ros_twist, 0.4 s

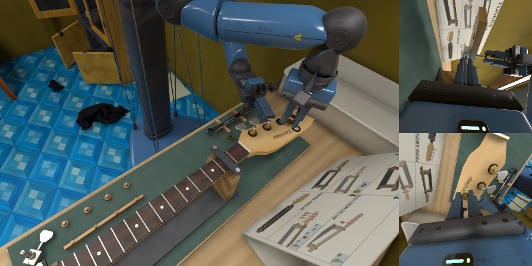R 582 -23 202, 0 0 -100, -91 -42 0, 16. L 507 18 124, 90 -44 -1, 1 0 100, 4. Base. Camera 697 -456 605, -44 44 -78, 66 75 6

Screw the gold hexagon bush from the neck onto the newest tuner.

right_twist: {linear: {x: -0.033, y: 0.034, z: 0.019}, angular: {x: 0.00, y: -0.01, z: 1.54}}
right_gripper: {position: 0.000}
left_twist: {linear: {x: 0.000, y: 0.000, z: 0.000}, angular: {x: 0.00, y: 0.00, z: 0.00}}
left_gripper: {position: 0.000}
cmd_vel: {linear: {x: 0.000, y: 0.000}, angular: {z: 0.000}}
